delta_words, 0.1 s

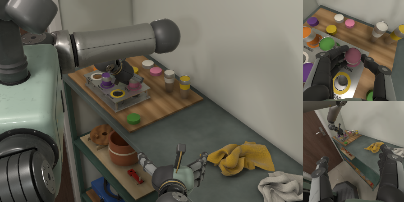R 32 805 882, 3 30 95, 99 13 -7, 126, tips 0 -75 145, 23 74 147, 0 74 147, -23 74 147. L -91 1020 1583, 37 71 60, 84 2 -54, 37, tips 0 26 145, 23 -20 146, 0 -28 147, -23 -22 146. Base. Camera 1122, -1 58 81, 100 2 0

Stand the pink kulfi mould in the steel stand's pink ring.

R right 0 L up 1 near 1 close 15t500494499i500499501m500510498r500501500 B500500500
